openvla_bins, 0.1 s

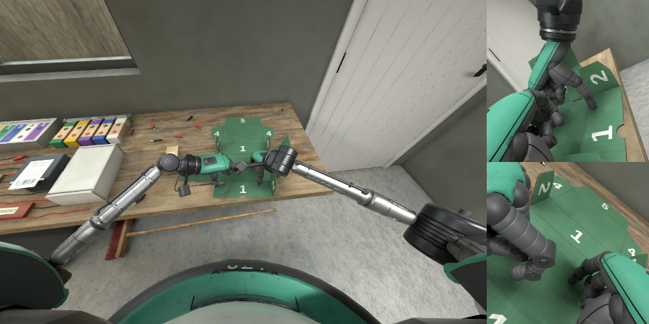R 47 42 624, -9 63 77, -22 -77 60, 51, tips 14 2 124, 15 92 126, 6 44 74, -10 40 66, -21 39 60. L -41 61 582, 39 54 75, -84 53 6, 32, tips 16 -14 108, 16 -79 109, 6 -44 74, -10 -40 66, -22 -39 60. Base. Head 1 50. Camera 534, 0 -62 -79

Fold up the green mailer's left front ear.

128 128 128 128 128 128 126 128 128 128 128 128 128 128 128 128 128 128 128 128 128 128 121 127 126 131 132 133 84 128 128 128 128 128 128 128 128 128 128 128 128 128 128 128 128 128 128 128 128
